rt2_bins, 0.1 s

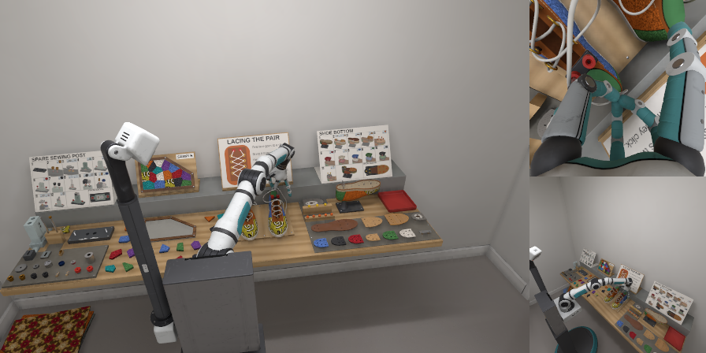R 734 -283 151, 14 29 -95, 98 -14 11, 2, tips 0 -9 133, 97 -31 141, 6 6 132, -6 7 133, -97 -32 141. Base. Camera -838 -131 1203, 85 -6 -53, -10 -99 -5

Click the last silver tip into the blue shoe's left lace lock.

0 128 128 128 128 128 128 255 128 128 128 128 128 128 128 128 128 128 128 128 128 128 128 128 128 128
